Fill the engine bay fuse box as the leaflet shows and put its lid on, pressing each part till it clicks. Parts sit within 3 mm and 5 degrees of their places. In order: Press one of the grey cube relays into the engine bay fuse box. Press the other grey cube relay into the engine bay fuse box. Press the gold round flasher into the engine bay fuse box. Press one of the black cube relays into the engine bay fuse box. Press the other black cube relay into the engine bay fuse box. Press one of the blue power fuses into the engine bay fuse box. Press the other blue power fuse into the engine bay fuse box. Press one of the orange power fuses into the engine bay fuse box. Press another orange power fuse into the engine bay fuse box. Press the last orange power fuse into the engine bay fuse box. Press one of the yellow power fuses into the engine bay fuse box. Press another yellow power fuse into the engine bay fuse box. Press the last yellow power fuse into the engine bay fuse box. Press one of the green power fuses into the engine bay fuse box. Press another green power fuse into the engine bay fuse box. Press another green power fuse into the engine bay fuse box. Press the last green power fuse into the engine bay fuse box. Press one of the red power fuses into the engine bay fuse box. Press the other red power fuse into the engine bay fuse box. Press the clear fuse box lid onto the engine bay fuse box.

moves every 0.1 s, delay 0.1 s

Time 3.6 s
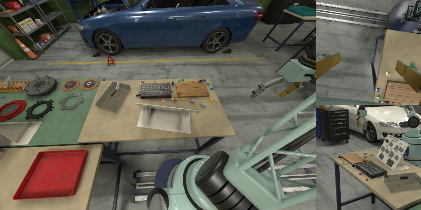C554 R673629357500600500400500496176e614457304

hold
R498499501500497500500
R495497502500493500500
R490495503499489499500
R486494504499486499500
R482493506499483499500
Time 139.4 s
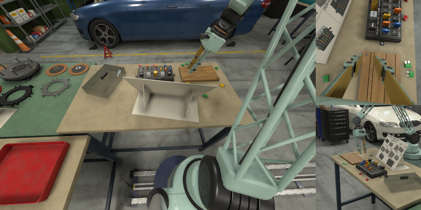C554 R567617414466594500500500600042e574458330

R555509485499501487500
R554510484499500486500
R554511485499500486500
R553511486500501485500
R554513485499501484500
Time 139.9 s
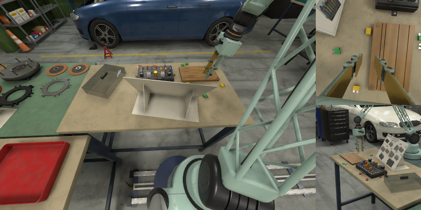C554 R595622406486599500502500600042e579457326

R552515484499501483500
R549517487499500483500
R542517488499501483500
R531515492500501484500
R519512495500500487500
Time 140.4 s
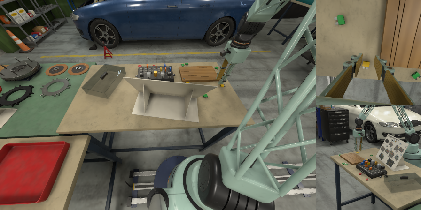C554 R619630400510600499504500600042e582458327

R510507497500500491500
hold
hold
hold
R500506500
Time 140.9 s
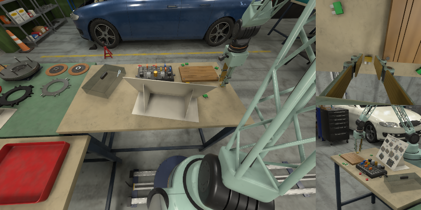C554 R621632399517598500504500600042e581458328

R500512500
R500514501
R500510501
R500507500
R500505500
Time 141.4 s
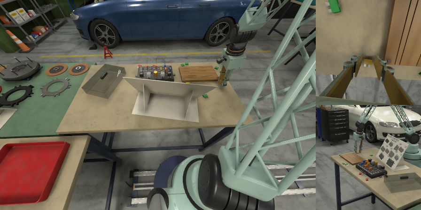C554 R621638399518598499504500600042e582461332

hold
R500501500500500500490
R500501500500500500490
R500501500500500500490
R501501500500500500487
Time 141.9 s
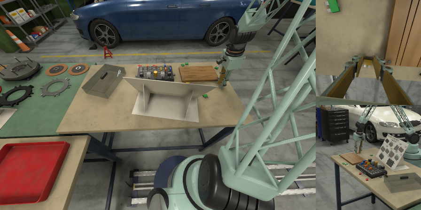C554 R621638399518598499504500600032e582461332

hold
hold
hold
hold
R499499500500500500494
R496490501500500502500
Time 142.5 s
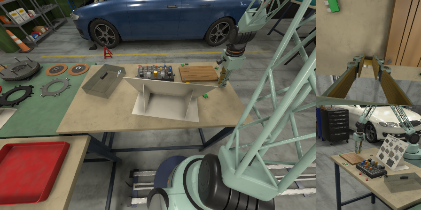C554 R621638399518598499504500600028e582461332

R490480504500500505500
R477472509500499510500
R465472513499499514500
R456474516499499516500
R452478518500499516500
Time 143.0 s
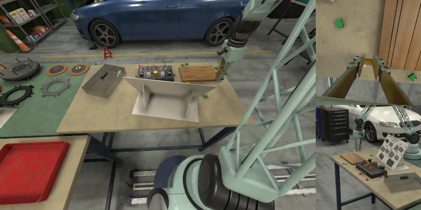C554 R608625404502600499502501600028e579457326

R451480519500499515500
R450482520500499514500
R449485520500499514500
R448486520501499514500
R448488520501500514500
